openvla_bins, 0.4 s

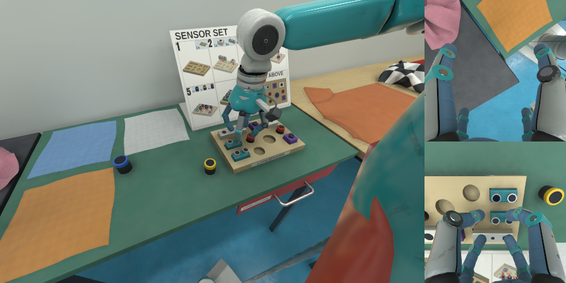R 79 -30 430, 0 71 70, -92 -27 28, 44, tips 0 -29 123, 28 0 123, 0 29 123, -29 0 123. L -430 35 97, 0 71 70, 87 -35 36, 126, tips 0 73 123, 73 0 123, 0 -73 123, -73 0 123. Base. Head -42 44. Camera 1143, 0 -72 -70

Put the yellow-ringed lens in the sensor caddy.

85 152 103 127 127 127 89 128 128 128 128 128 128 128 128 128 128 128 128 128 128 128 128 128 128 255 128 128 128 128 128 128 128 128 128 128 128 128 128 128 128 128 128
